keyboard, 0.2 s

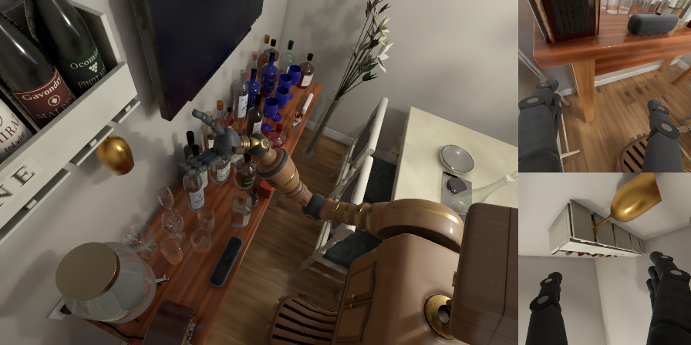R -98 581 428, -76 -50 -41, -17 77 -62, 126, tips 0 -75 145, 23 74 147, 0 74 147, -23 74 147. L 95 1154 -88, -54 51 67, 76 -4 64, 126, tips 0 76 145, 23 -74 147, 0 -74 147, -23 -74 147. Camera 2006, 11 85 52, 99 -12 0

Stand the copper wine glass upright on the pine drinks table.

R> a17 f3 s6 k8
